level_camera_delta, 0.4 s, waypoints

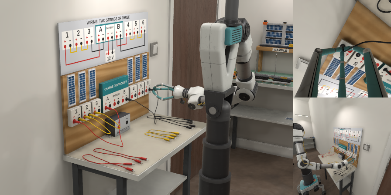R 50 662 2514, -86 3 51, -51 0 -86, 2, tips 0 -5 198, 10 7 198, -4 3 197. Base. Camera 1631, 0 27 96, 100 0 0

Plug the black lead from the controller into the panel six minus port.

R499502499500500500498t500506498i492493498m506496499 B500500500
